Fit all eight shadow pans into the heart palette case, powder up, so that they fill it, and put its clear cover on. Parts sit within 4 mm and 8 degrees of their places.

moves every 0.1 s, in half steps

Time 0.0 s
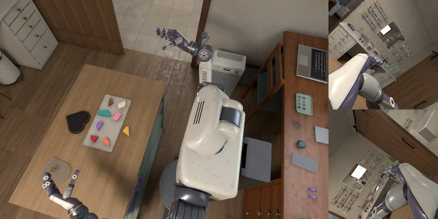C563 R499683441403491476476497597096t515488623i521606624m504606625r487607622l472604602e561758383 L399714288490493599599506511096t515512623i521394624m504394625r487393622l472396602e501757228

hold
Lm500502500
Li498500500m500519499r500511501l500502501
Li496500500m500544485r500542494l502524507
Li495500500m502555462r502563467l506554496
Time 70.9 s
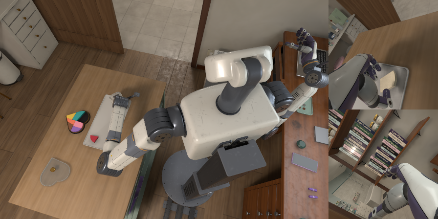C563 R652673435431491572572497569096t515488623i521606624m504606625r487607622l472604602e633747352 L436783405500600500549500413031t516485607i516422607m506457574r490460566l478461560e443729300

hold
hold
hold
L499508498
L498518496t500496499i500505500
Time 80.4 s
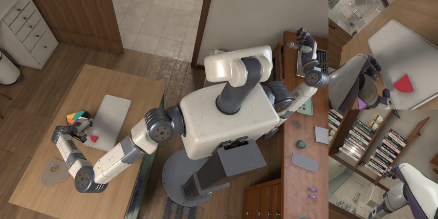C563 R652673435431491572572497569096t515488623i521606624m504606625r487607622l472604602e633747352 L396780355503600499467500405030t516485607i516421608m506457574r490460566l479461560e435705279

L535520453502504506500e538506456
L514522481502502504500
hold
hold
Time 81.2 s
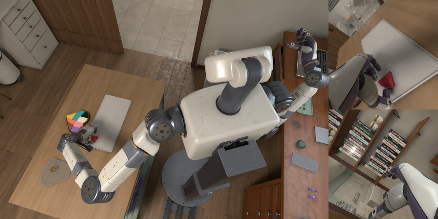C563 R652673435431491572572497569096t515488623i521606624m504606625r487607622l472604602e633747352 L400784349500600500466500406030t516485607i516421608m506457574r490460566l479461560e440707273

L502522499t501496499i501505500
L500516500
L500510500t500498500i500501500
Lt500496499i500503499m500500498r500500498l500499498
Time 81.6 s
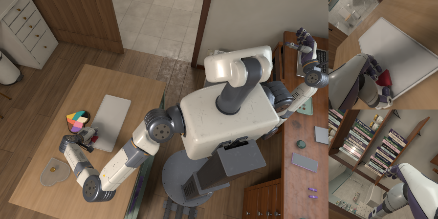C563 R652673435431491572572497569096t515488623i521606624m504606625r487607622l472604602e633747352 L400787349500600500466500406024t516481606i517426608m506457574r490460566l479461560e441709274

Lt499500500i500502500m500500501r499500500l501500500
Lt500498499i500504499m500500499r500500499l501500499
Lt501498500i501504500m500500501r500500501l500500501
Li501505500
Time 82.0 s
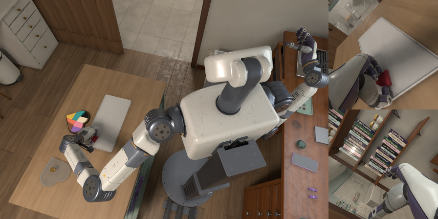C563 R652673435431491572572497569096t515488623i521606624m504606625r487607622l472604602e633747352 L400788349500600500466500406020t516478606i517430607m506457573r490460565l479461559e441709274

Lt501496501r500500501
Lt499500500i499500500
Lt500497499i500502499m500500499r500500499l501500499
Lt500495498i500504498m500500497r500500497l501500497
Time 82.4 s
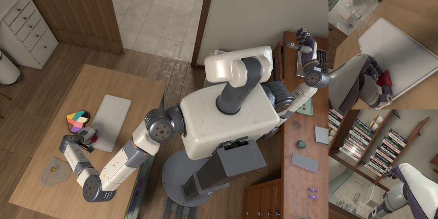C563 R652673435431491572572497569096t515488623i521606624m504606625r487607622l472604602e633747352 L400787349500600500466500406018t516477606i517432607m506457574r490460566l479461559e441709274

Lt501494498i501505498
Lt500494498i501507498m500500497r500500497l501500497
Lm500500497r500500497l501500498
Lm500500497l500500498
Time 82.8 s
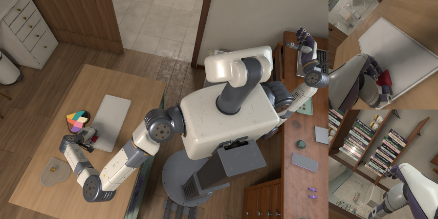C563 R652673435431491572572497569096t515488623i521606624m504606625r487607622l472604602e633747352 L400787349500600500466500406017t517476607i517431608m506457569r490460561l479461556e441709274

Lm500500497r500500497l500500498
hold
Lm500500497r500499497l500499498
L500488500
L500466500500496500500m500500497l500499498
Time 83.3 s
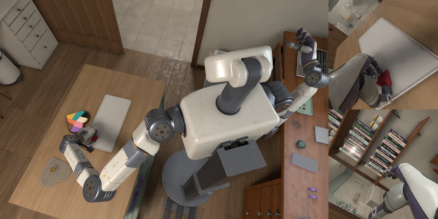C563 R652673435431491572572497569096t515488623i521606624m504606625r487607622l472604602e633747352 L400787349500600500466500406017t517476607i517431608m506457565r490459558l479460553e441708273

L495452509502480499500m500499498r500499498
L490456517500458500500
L488470524499440498500e508478477
L486486530500430500500m500499499r499498499l500499499e506484482
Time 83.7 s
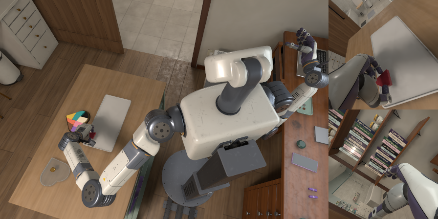C563 R652673435431491572572497569096t515488623i521606624m504606625r487607622l472604602e633747352 L399778352501600499491499400018t517476607i517431608m506456563r490459556l478459552e442704269

L485496532500428500500e518512491
L486500530500430500500e524534501
L486500530500430500500e530548509
L486500530500428500500
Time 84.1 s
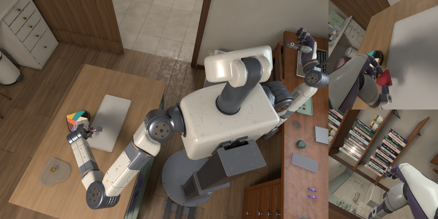C563 R652673435431491572572497569096t515488623i521606624m504606625r487607622l472604602e633747352 L396778358501600499539499408018t517476607i517431608m506455563r490457556l478458551e446709269

L485500532501428502500
L484500530501428502500
L484500530500428500500
L484500530500430500500
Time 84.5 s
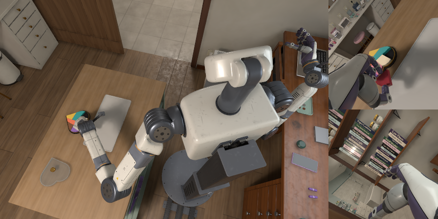C563 R652673435431491572572497569096t515488623i521606624m504606625r487607622l472604602e633747352 L393778364501600501579500439018t517476607i517431608m506455563r490457556l478458551e454725278

L486502530497430499500
L486502530497428499500
L486502530497428499500
L486502530498430501500
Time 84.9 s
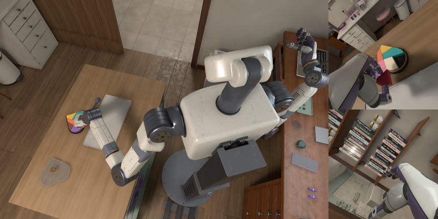C563 R652673435431491572572497569096t515488623i521606624m504606625r487607622l472604602e633747352 L390778370501600501599499484018t517476607i517431608m506455563r490457556l478458551e459738296

L486500530497430499500
L486500530497428499500
L486502530497428499500e491510610
L487504531497430499500
